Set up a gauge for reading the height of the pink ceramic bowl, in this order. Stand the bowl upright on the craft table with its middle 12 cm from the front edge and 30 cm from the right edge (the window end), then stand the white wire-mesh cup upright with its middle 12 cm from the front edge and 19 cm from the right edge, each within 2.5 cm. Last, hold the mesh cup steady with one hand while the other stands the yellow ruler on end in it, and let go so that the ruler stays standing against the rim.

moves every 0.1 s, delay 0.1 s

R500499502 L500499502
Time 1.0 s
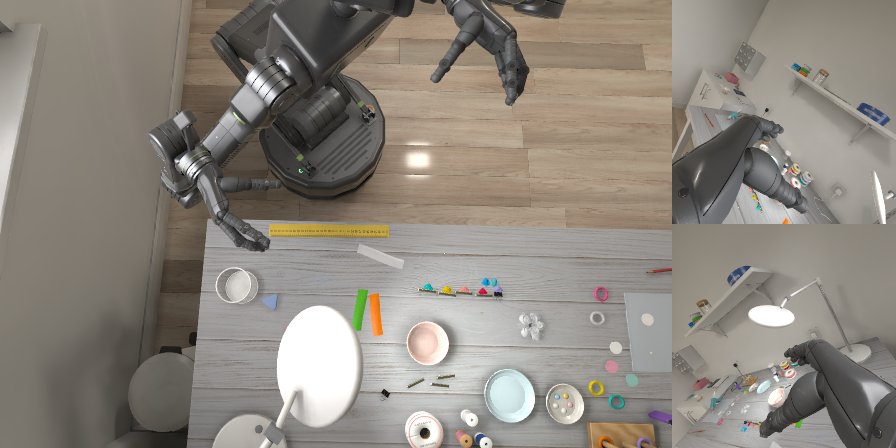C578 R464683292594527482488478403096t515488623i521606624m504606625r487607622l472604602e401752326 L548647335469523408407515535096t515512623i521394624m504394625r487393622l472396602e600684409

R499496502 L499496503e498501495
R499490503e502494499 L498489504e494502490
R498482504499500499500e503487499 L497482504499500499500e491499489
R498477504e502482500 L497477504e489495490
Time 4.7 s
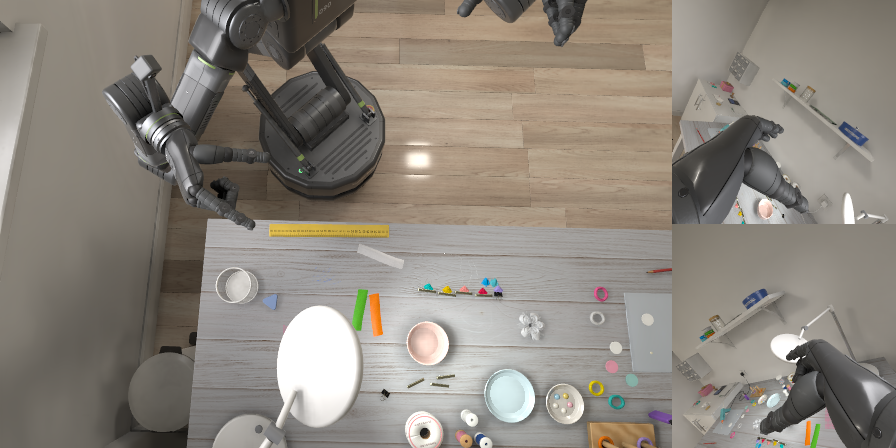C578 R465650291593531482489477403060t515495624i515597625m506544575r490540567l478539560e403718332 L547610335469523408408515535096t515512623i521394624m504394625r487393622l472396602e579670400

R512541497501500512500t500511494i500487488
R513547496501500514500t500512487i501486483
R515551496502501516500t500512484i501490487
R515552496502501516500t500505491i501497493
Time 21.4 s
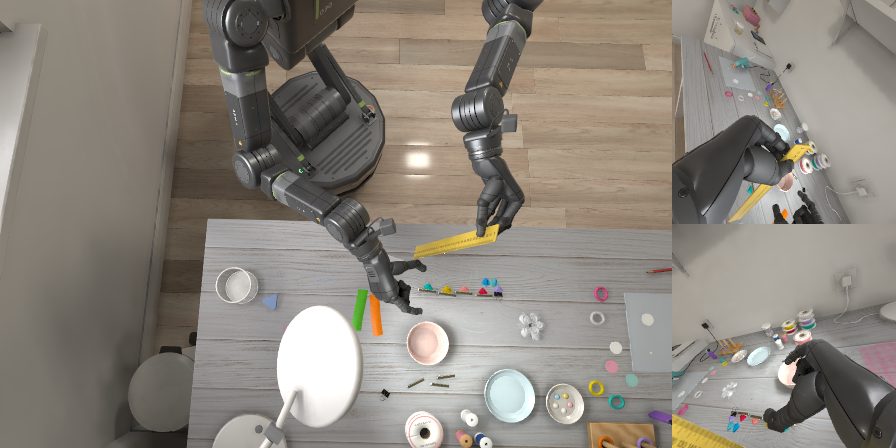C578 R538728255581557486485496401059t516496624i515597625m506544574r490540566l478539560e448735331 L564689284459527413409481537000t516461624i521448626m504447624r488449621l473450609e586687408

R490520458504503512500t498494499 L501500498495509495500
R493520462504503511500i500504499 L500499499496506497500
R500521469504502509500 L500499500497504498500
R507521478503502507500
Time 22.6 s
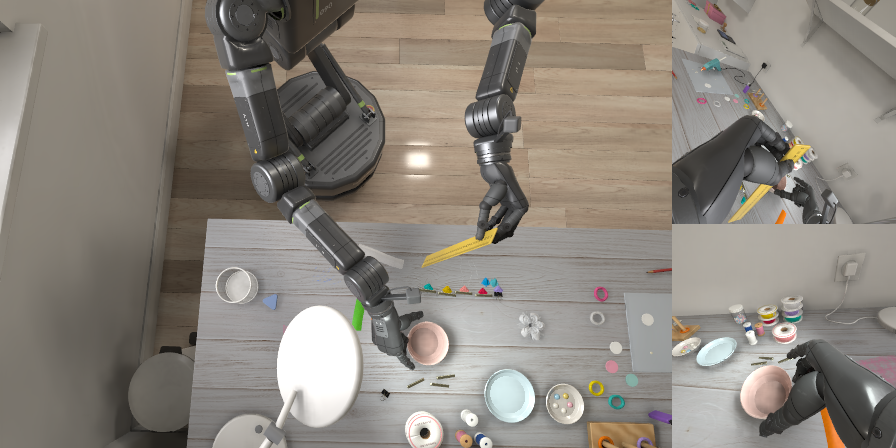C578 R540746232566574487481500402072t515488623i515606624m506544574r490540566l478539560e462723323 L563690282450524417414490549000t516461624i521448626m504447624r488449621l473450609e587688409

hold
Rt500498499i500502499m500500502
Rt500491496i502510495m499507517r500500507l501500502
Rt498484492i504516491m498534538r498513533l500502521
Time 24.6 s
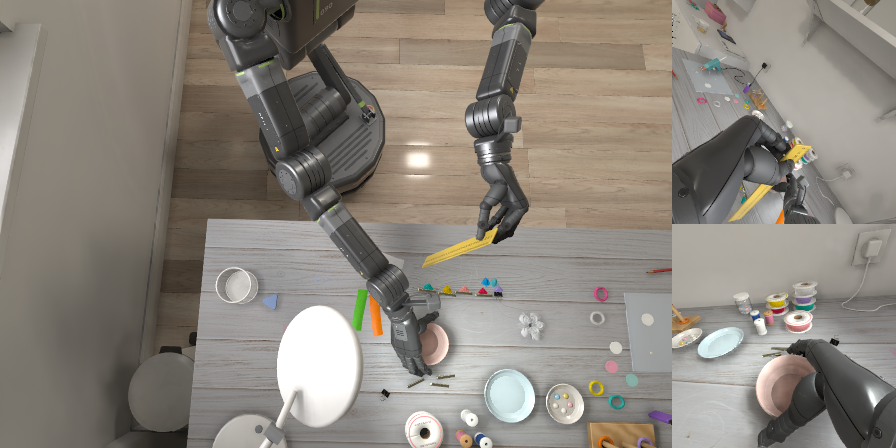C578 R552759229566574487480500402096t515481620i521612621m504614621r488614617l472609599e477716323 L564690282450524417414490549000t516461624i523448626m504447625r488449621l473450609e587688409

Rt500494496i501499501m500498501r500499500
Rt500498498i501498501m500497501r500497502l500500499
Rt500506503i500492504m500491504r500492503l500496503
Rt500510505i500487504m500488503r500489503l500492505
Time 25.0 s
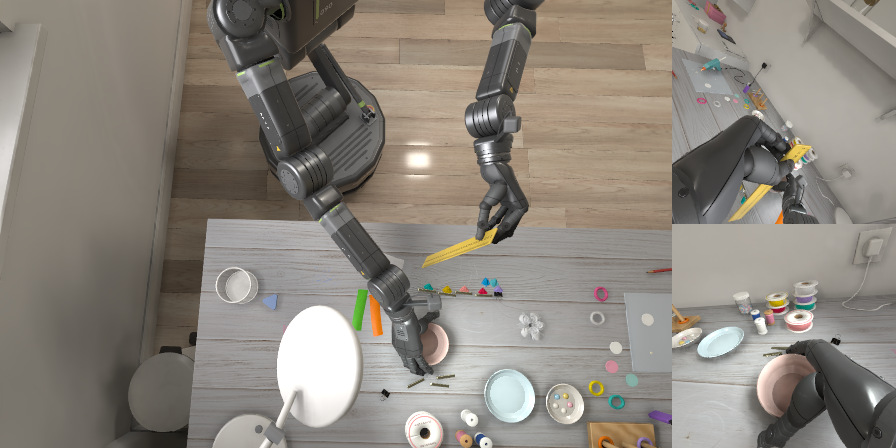C578 R552759229566574487480500402096t515480619i521610622m504610623r488610620l472605601e477716323 L563690282450524417414490549000t516461624i523448626m504447625r488449621l473450609e587688409

Rt500509504i500487503m500489502r500489502l500490505
Rt500502501i500501500m500490501r500490501l500492504
Rt500505502i499499500m500500501r500496501l500499501
Rt500510503i499497501m500501500
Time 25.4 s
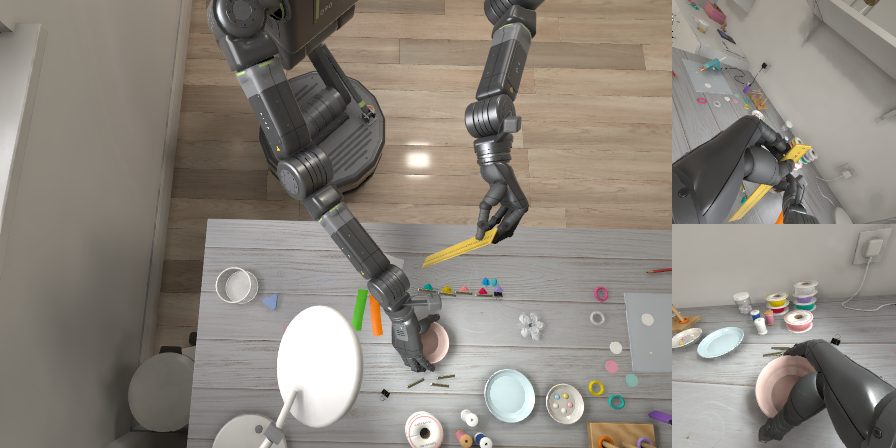C578 R552759229566574487480500402096t515483621i522608623m504598626r488598622l472597606e477716323 L563690282450524417414490549000t516461624i523448626m504447625r488448621l473450609e587688409

Rt500514504i499489504m500501500 Li497515493
Rt500517504i499489503m500497500
hold
Ri499490503
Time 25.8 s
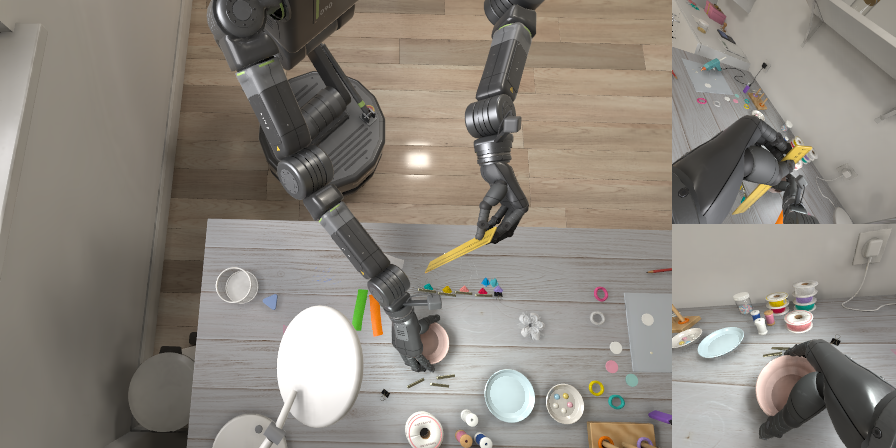C578 R552759229566574487480500402096t515488623i522605624m504598626r488599622l472597606e477716323 L564690282450524417414490549000t517462624i525450625m504447625r488448622l473450609e587688409

Ri499489503r500499500
hold
Rt499509502i499488503
R500496501 Li494515493r501504498
R499489502
R497480503i499488503
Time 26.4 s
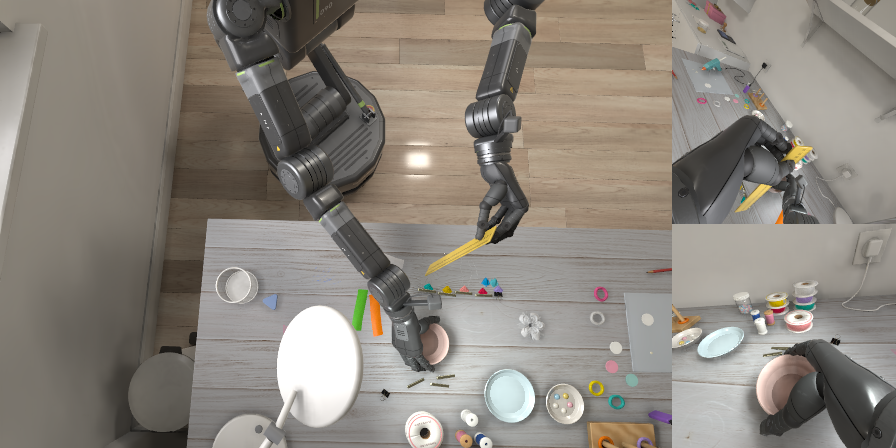C578 R552759229566574487480500402096t515489623i521605624m504598626r488598622l472597606e477716323 L564690282450524417414490549000t517462624i525450625m504447625r488448621l473450609e587688409

R492473506499499500500
R484471511499498500500
R472478517500497500500t501514504i500490501m500489500r500498500l500497501e462520502
R463487523500496500500l500496502e452523505
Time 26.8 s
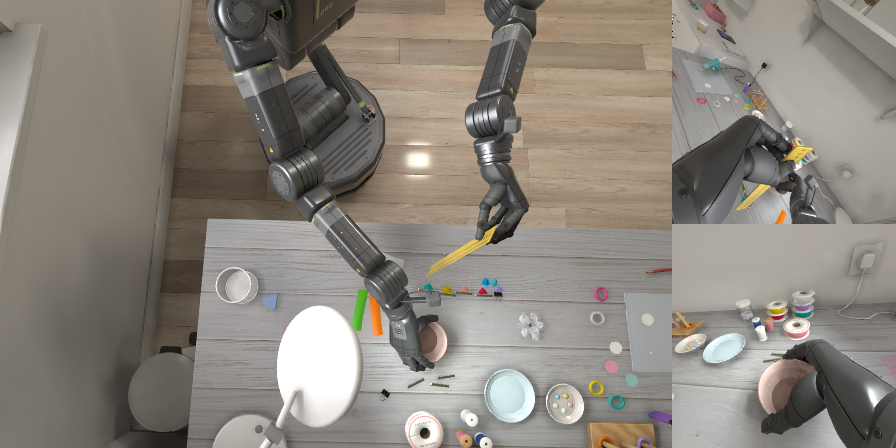C578 R547749232566574487481500402092t514492623i521598626m504599626r488598622l472597606e466723323 L563690282450524417414490549000t517462624i525450625m504447625r488448621l473450609e587688409

R457494527500495500500e447523508
R454497529500495500500i500493501m501491500r500498500e445520511
R454499529500495500500t499517504
R454499530500495500500
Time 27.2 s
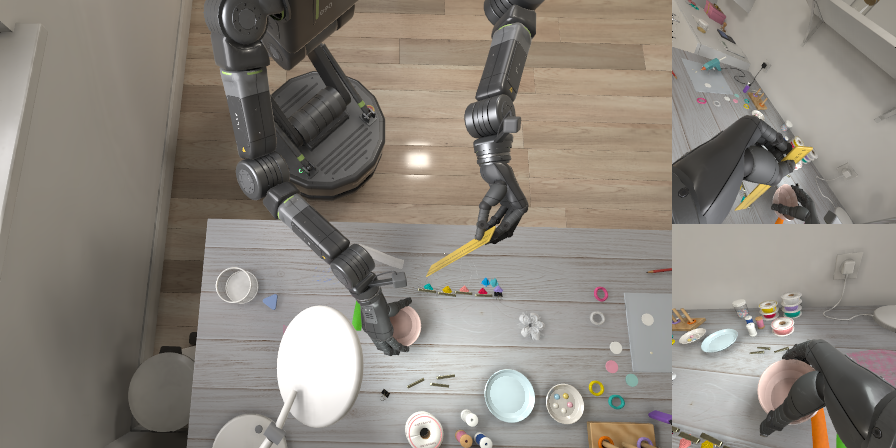C578 R529747243566574491487499401093t515489623i522597626m504597626r488597622l472593608e443731328 L563690282450524417414490549000t517462624i525450625m504447625r488448621l473450609e587688409

R455499531501495499500
R456499533501494499500
R456499535500494500500
R458499535500494500500
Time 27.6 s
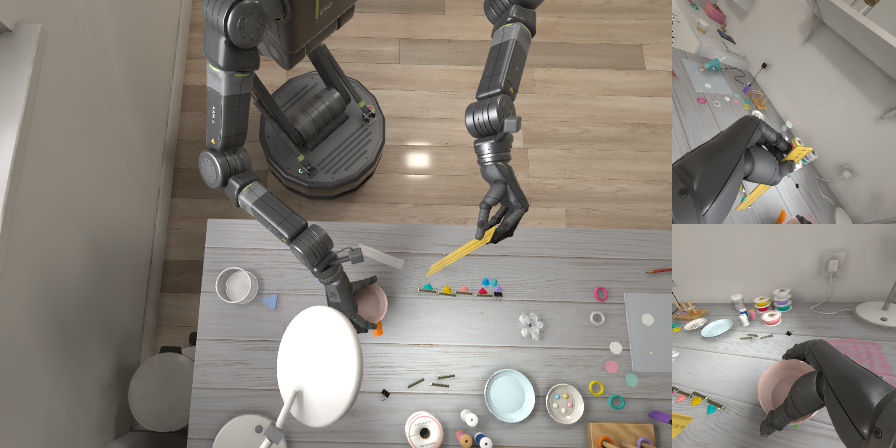C578 R511747256567574496495500400093t515489623i522597626m504598626r488597622l472593608e420733336 L563690282450524417414490549000t517462624i525450625m504447625r488448621l473450609e587688409

R459499536500494500500t499516504i499494501e446488523
R462501534500495500500e451486524
R468507530500495500500
R475513523501496500500
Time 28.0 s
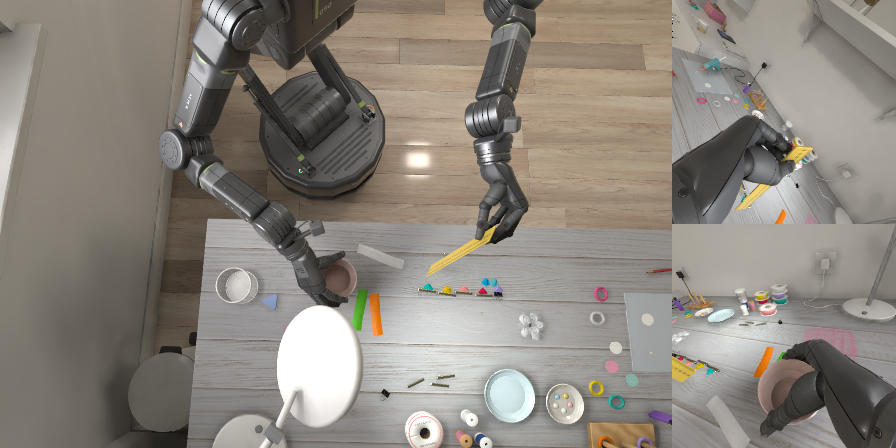C578 R494748270567574501502499400094t514489623i522597626m504598626r488597622l472593608e400729346 L563690282450524417414490550000t517462624i525450625m504447625r488448621l473450609e587688409

R483519515
R490520509500499500500 Lt500480492
R496518505
R499512502t500510503i500496501m500494500
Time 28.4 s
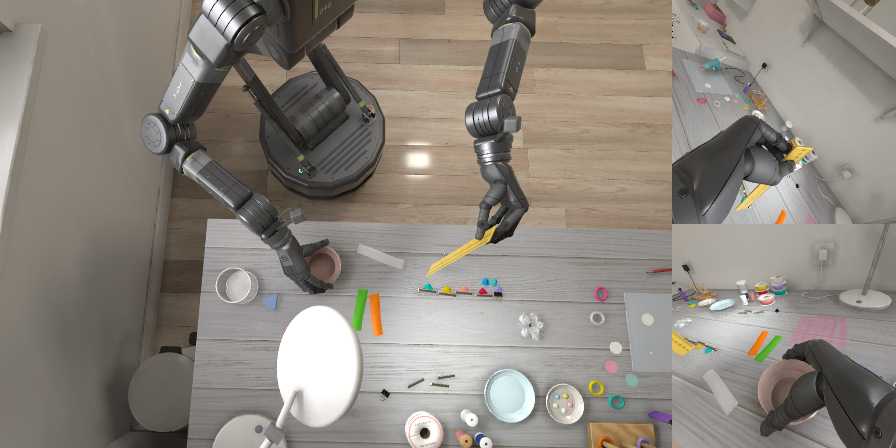C578 R488756276567574503505500400093t514489623i522597626m504598626r488597622l472593608e396729352 L564690282450524417414490549000t517462624i525450625m504447625r488448621l473450609e587688409

R499509501t500502501i499499500m500499500r500499500
Rt499500500i499501500m499501500r500501500l500501500
Rt498500500i499501500m499502500r500502500l500502499
Rt497500500i499501500m500503500r500503500
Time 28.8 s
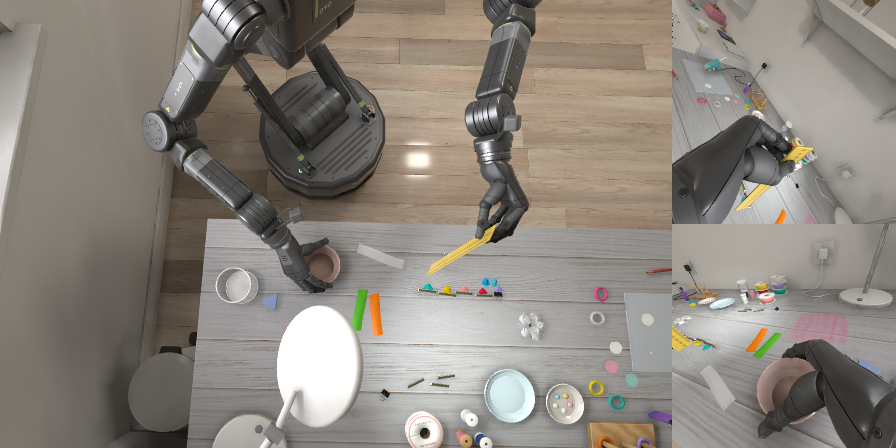C578 R488758276568574503505499400096t517486623i523600625m504598626r488597622l472593608e396729352 L563690283450524417414490549000t517462624i525450625m504447625r488448621l473450609e587688409

Rt497499499i499500500m500504500r500504500l500504499
Rt496495498i498507498m500509499r500509499l499509496
Rt496490493i498515493m500514495r500515495l499516491
Rt499489492i497516491m500513494r500513495l500513492
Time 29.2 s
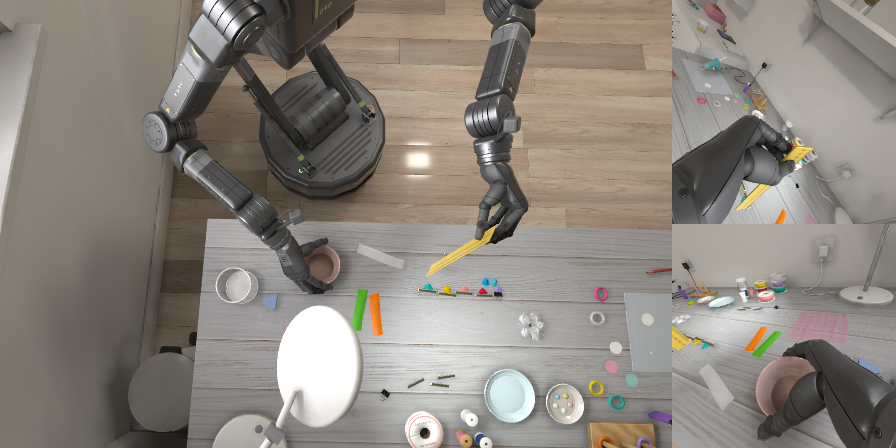C578 R488759276567574503505500400096t515482621i522605624m504605625r488604621l472599605e396730353 L563690282450524417414490549000t517462624i525450625m504447625r488448621l473450609e587688409

Rt500494495i499510494m500508496r500509496l501508495
Rt502501500i500502499
Rt501503502l500504497 Li494513493r501505497
Rt500503502l499504497
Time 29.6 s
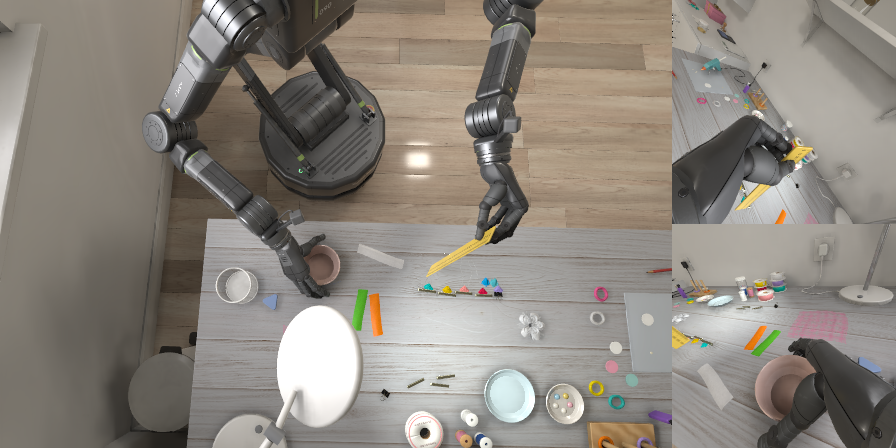C578 R488759276567574503505500400096t515476616i521617618m504615620r488616617l473609599e396730353 L563690282450524417414490549000t517462624i525450625m504447625r488448621l473450609e587688409

Rt502501501l499504497
Rt500501500i500499500 Li501511495m501502499r500501499
hold
hold
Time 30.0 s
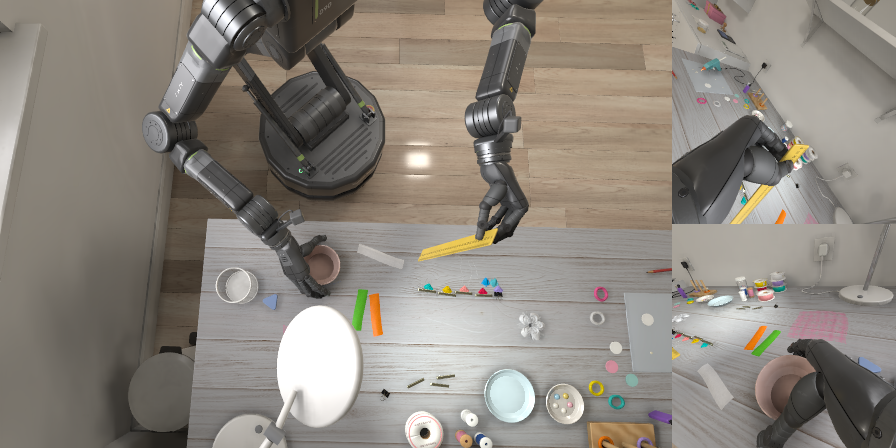C578 R488759276567574504505500400096t516479618i521615619m504615620r488616617l472612597e396730353 L563690282450524417414490549000t515461624i520448625m504447625r489449620l473450609e587688409

Lt503481492i499514494m500501499r500501499
hold
hold
R499493502
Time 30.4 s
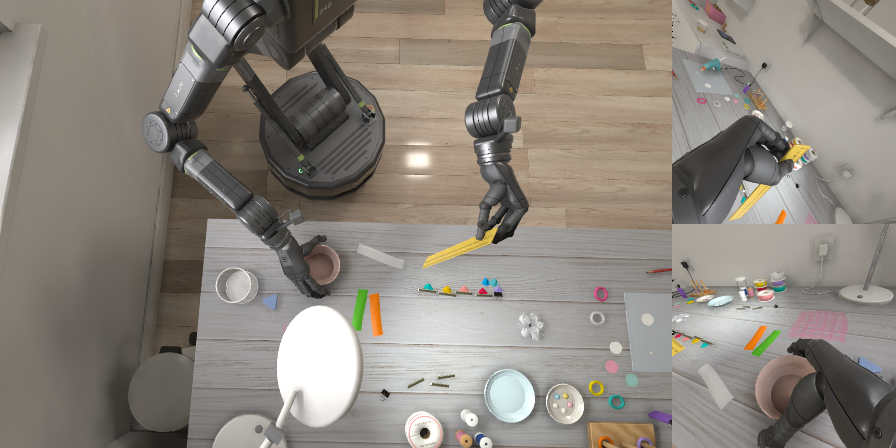C578 R488759276567574504505500400096t516479617i521615619m504615620r488616617l472612597e396730353 L563690282450524417414490549000t515460624i521448626m505447625r488448620l473450609e587688409

R497486502
R495476502
R493468501
R487461500
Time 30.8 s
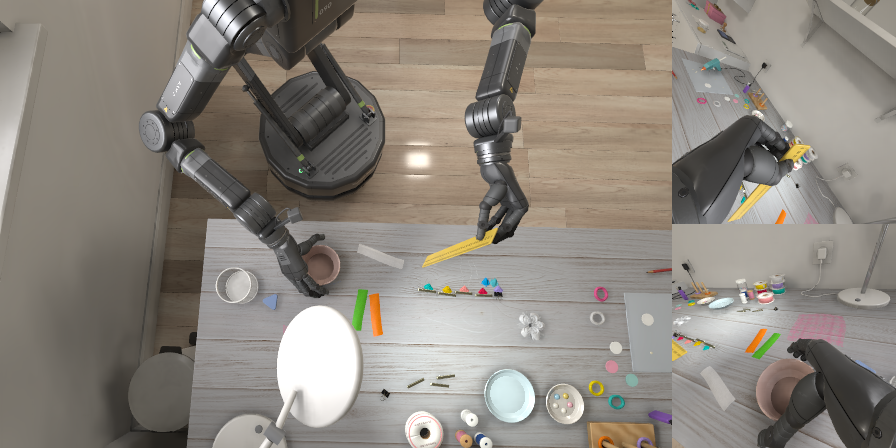C578 R486752276567574503505500400096t515479617i521615619m504615620r488616617l472612597e394726351 L563690282450524417414490549000t515460624i521448626m505447625r488448620l473450609e587688409

R480457498500501500500
R469462493500504500500
R458473488500507501500
R451483486500508501500 Lt503482493i498515494r500501500
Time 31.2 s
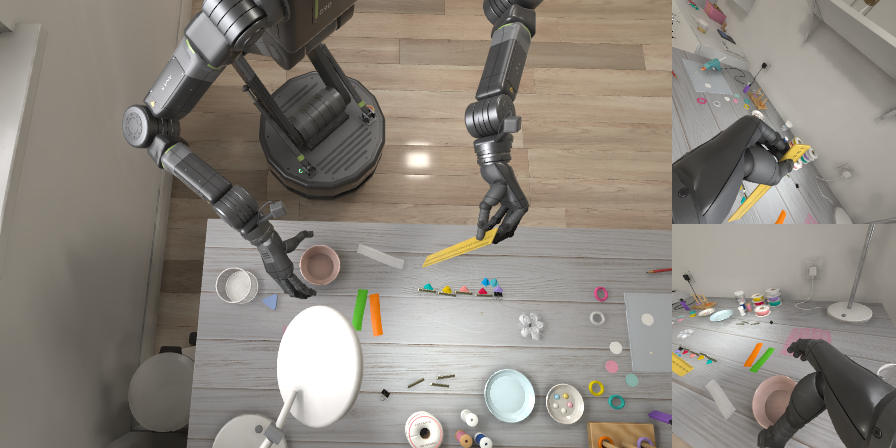C578 R476737273567574501501500400096t515479617i521615619m504615620r488616617l472612597e387719352 L563690282450524417414490549000t515460624i521448626m505447625r488448620l473450609e587688409

R447488486500509501500
R446492489500509501500
R445494493500509501500m500498501r500498501l500497502 Li501513495
R445497497500509501500t500503502i500497502m500496502r500496502e491499523
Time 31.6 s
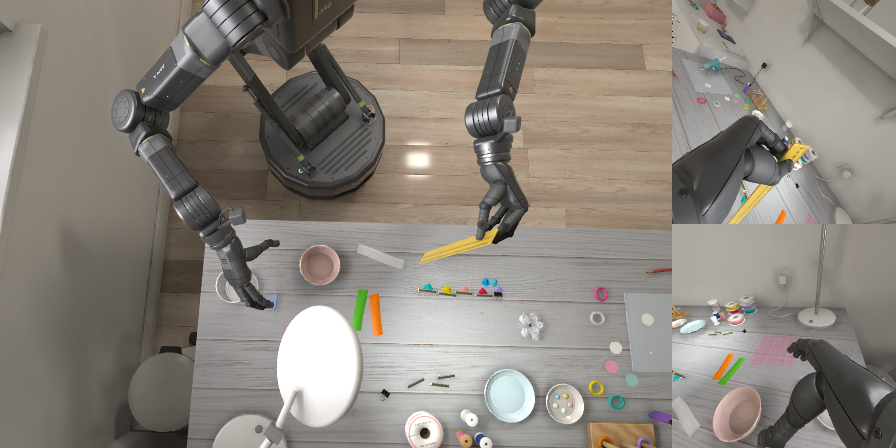C578 R453733267566575493488500401096t515479617i521615619m504615620r488616617l472612597e382719360 L563690282450524417414490549000t515460624i518448626m505447625r488447621l473450609e587688409

R447499500500509501500t500503503
R453501502500508501500t500501501i501500500m501500500 Li499515494r500502499
R459501502500506501500t500503501i500499500m500499500
R469501502500505501500t500501500i500499501
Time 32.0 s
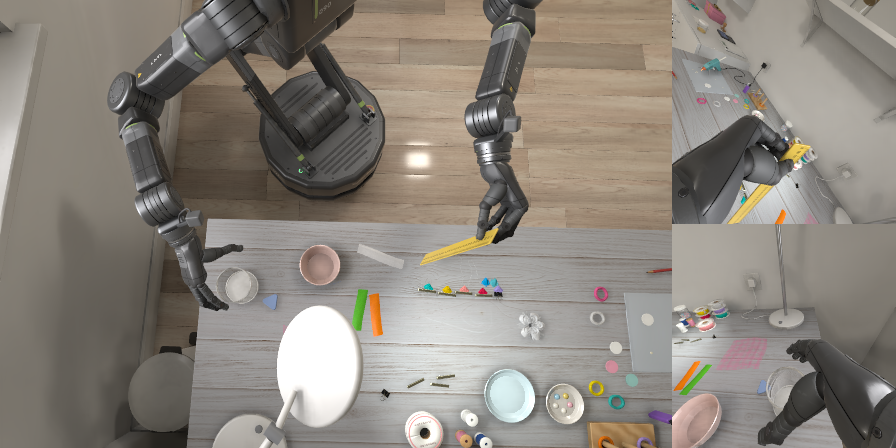C578 R432733266564576485477500403096t515481620i521613620m504613622r488612618l473606601e380719369 L563690283450524417414490550000t515460624i520447626m505446625r488447621l473450609e587688409

R477500502500504501500t500505502i500498501
R487500501t500509503i500496502m500497501
R495499501t500513504i500494502m500496501
hold
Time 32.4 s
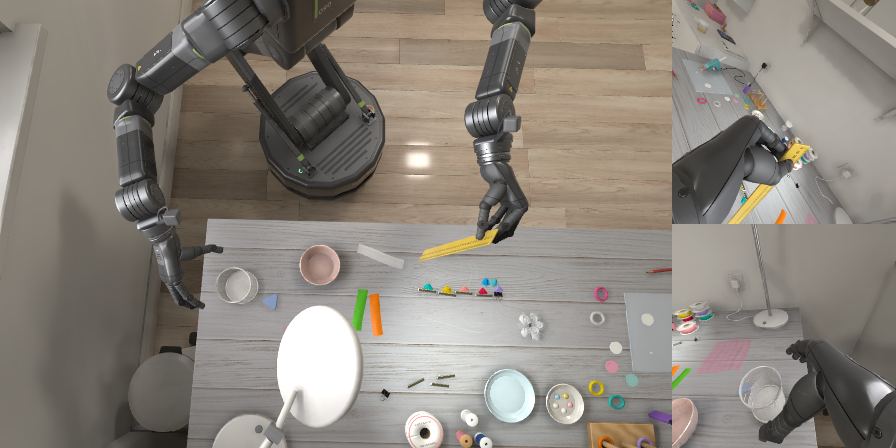C578 R424733266562576482473500404096t515488622i521610621m504610622r488612618l473606601e379719372 L563690283450524417414490549000t515460624i518447626m505447625r488448620l473450609e587688409

Rt500492498i500502500m500502500l499501499
Ri500504499
hold
Rl500502499
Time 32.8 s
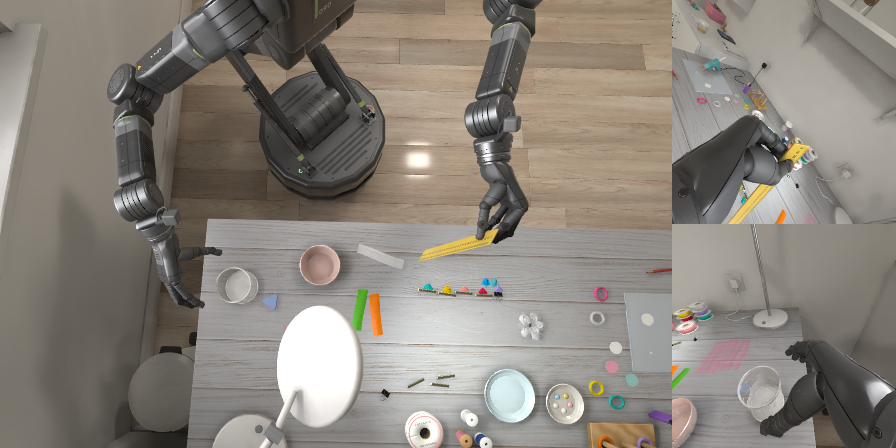C578 R423733266562576482473500404096t515485621i521610622m504611623r488612618l473605602e379719372 L563690283450524417414490549000t515460624i518447626m505447625r488448620l473450609e587688409

R501499500 Li501514494m500502500r500501500
hold
Rl499503498
R501498501l499503498
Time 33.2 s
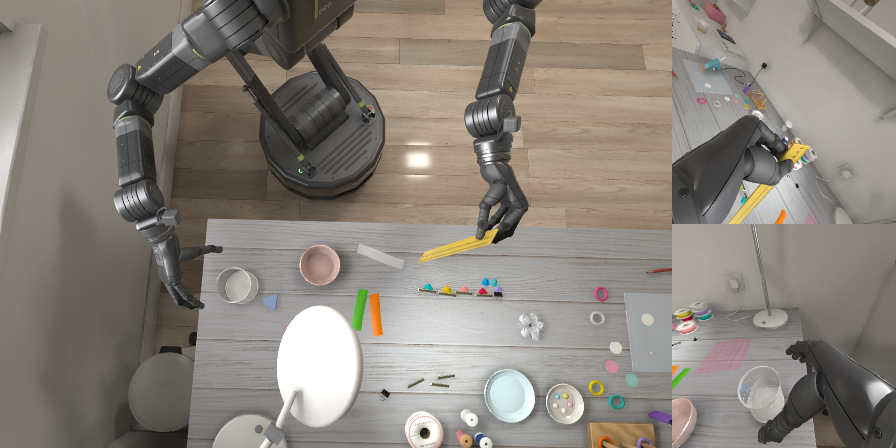C578 R424733266562576482473500404096t515483621i521611621m504611623r488612618l473607601e379719372 L563690283450524417414490549000t515460624i519448626m505447625r488447621l473450609e587688409

hold
hold
R506505499
R513513497
